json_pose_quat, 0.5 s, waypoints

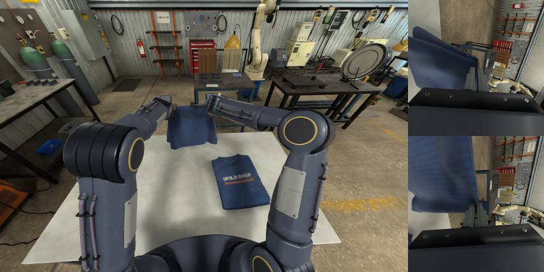R 716 -103 1219, 87 0 -50, 50 1 87, 5. L 716 107 1219, 87 0 -50, 50 0 87, 4. Base. Camera 56 -10 1608, 73 -7 -68, -10 -99 0
{"right": {"position": [0.716, -0.103, 1.219], "rotation": [0.355, 0.608, 0.615, 0.355], "gripper": 0.005}, "left": {"position": [0.716, 0.107, 1.219], "rotation": [0.353, 0.612, 0.613, 0.354], "gripper": 0.004}, "base": [0.000, 0.000, 0.000]}

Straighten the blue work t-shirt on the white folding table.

{"right": {"position": [0.716, -0.102, 1.219], "rotation": [0.355, 0.608, 0.615, 0.354], "gripper": 0.002}, "left": {"position": [0.716, 0.109, 1.218], "rotation": [0.354, 0.612, 0.612, 0.354], "gripper": 0.001}, "base": [0.052, 0.143, -0.022]}
